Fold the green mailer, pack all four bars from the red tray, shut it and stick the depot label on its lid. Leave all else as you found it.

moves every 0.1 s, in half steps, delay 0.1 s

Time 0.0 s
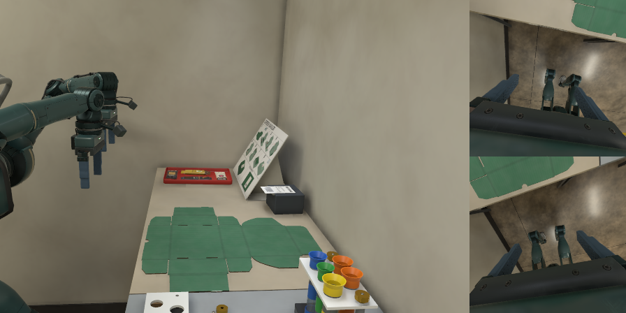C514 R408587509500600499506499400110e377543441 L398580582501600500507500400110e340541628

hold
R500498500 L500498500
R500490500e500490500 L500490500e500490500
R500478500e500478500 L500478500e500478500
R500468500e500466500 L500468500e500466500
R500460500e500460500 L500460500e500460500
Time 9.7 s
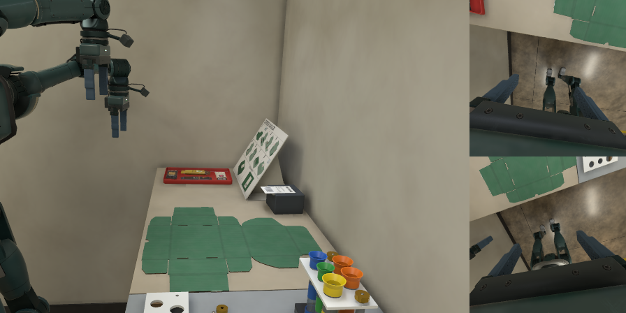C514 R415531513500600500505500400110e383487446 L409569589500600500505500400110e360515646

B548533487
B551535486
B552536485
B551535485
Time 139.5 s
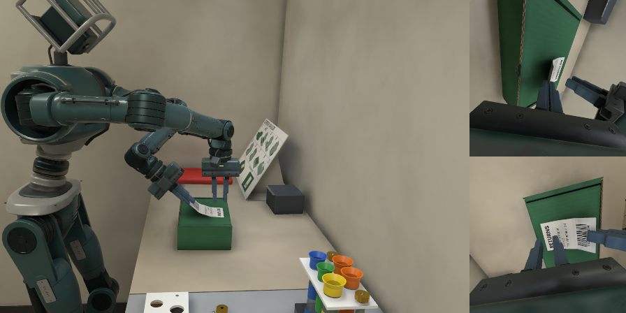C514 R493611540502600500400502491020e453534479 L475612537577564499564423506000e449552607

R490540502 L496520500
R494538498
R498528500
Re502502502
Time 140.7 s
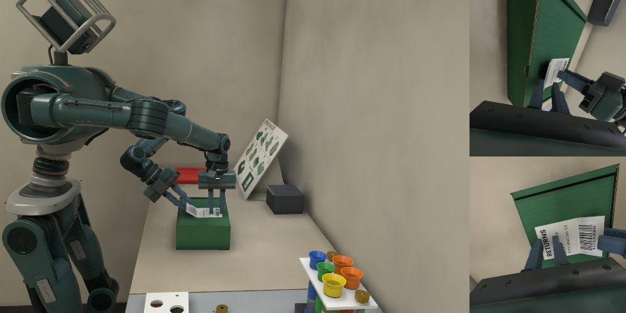C514 R491618540502600500400502491020e453537480 L471611537577564499564424506018e449552606

R496476498 L466482577499500528504
R484466500 L476492615497498540500
R470466499 L484496633497502548507
R452478497 L492496638502518550500
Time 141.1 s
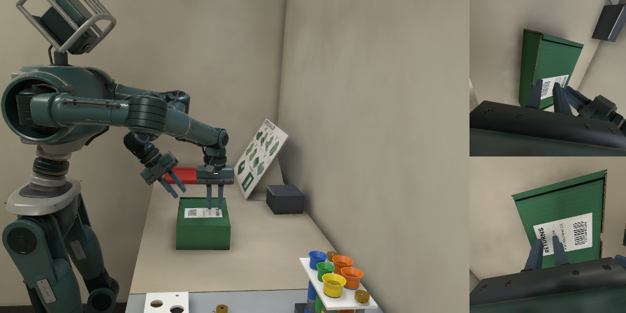C514 R488612540502600500400502491020e452534477 L464608558557582498582443506029e450544629

R440494496 L502492636507536548506
R442512496 L506490634509544546500
R454526495 L506490622507544542500
R472530497e498504494 L504494576503528526500
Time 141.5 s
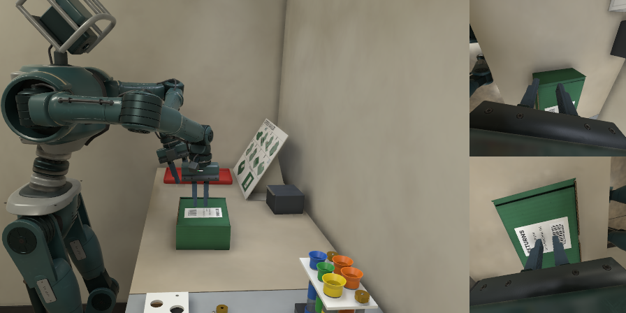C514 R478613539502600500400502491020e450532473 L464606582530595492594469482035e441537656

R486528498 L501498528
R498522500 L500500502
R500518498
R500510500
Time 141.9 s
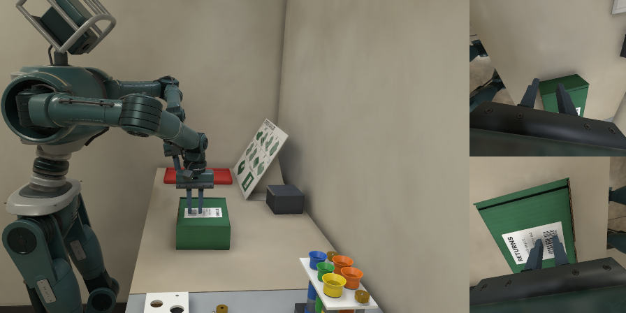C514 R475618539502600500400502491020e450534473 L465606589522597491594477474035e435535665

hold
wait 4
L502502502
hold
hold
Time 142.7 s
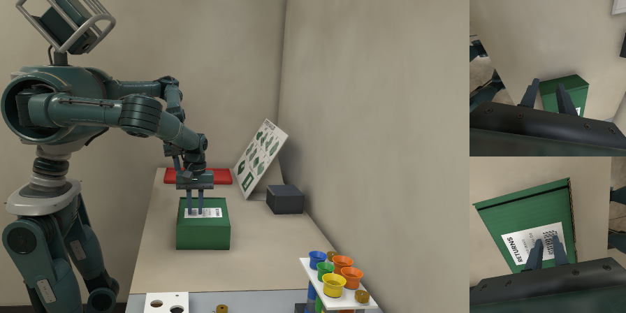C514 R475618539502600500400502491020e450535473 L465606589522597491594477474035e435536665

hold
R500456492
R497414478504500500505
R494410442510500496500
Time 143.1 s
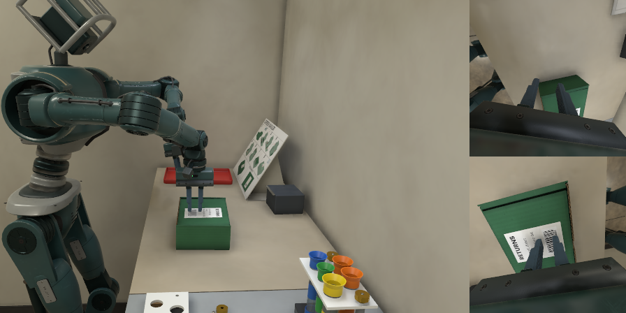C514 R475613538502600501400502491020e450533472 L465606589522597491594477474035e435536665

R487438406514500494508
R487456386516500492500
R486460384516498492505e397498389
R486462384514498492500e385504397
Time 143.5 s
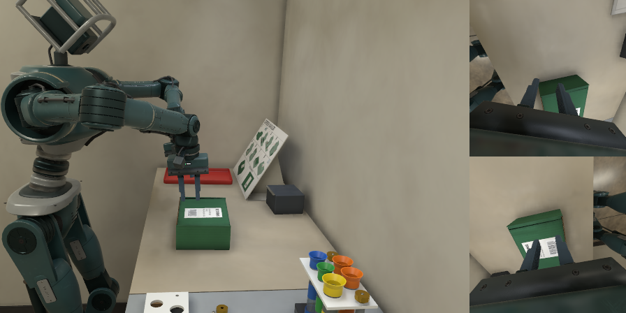C514 R473600518508599511401508491034e436528451 L465606589522597491594477474035e435536665

R487464394514498492500e389512419
R490478432 L500500500
R497492474504500498500
hold
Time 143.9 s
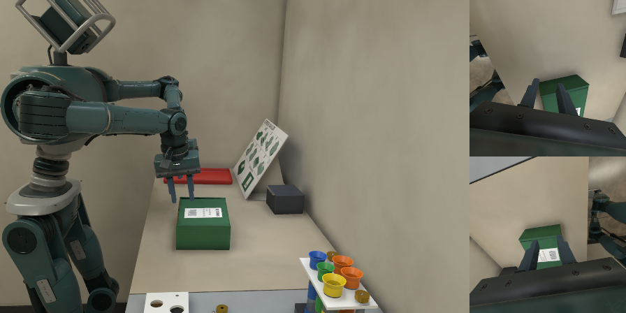C514 R471594501512597519401514491035e415530434 L465606589522597491594477474035e435536665

hold
hold
hold
hold
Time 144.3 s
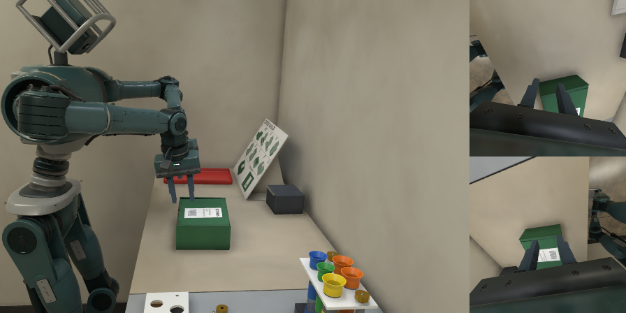C514 R471594501512597519401514491035e415530434 L465606589522597491594477474035e435535665

hold
hold
hold
hold
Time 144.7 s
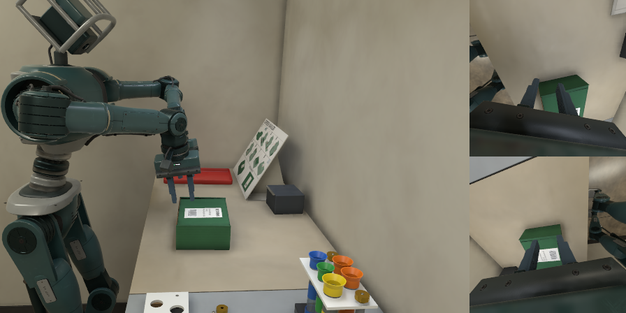C514 R471594501512597519401514491035e415530434 L465606589522597491594477474035e435535665

hold
hold
hold
hold
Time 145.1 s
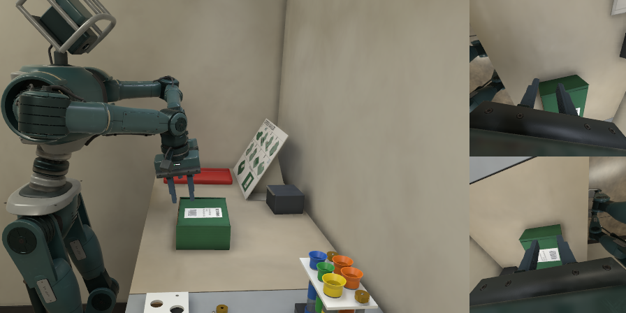C514 R471594501512597519401514491035e415530434 L465606589522597491594477474035e435535665

done
